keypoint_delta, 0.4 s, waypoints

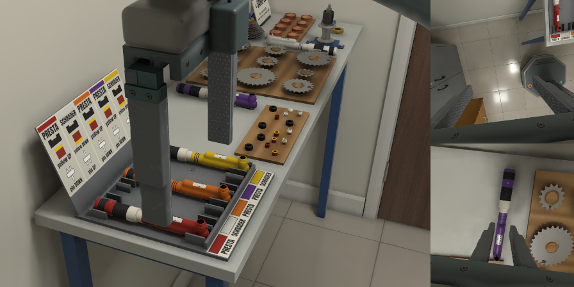R 20 620 1327, 0 100 0, 42 0 91, 31. L -19 290 426, 0 100 0, 38 0 92, 128. Base. Camera 1542, 0 53 85, 100 -1 0

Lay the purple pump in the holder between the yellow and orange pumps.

R499551498 L500500500500500500500500500 B500500500
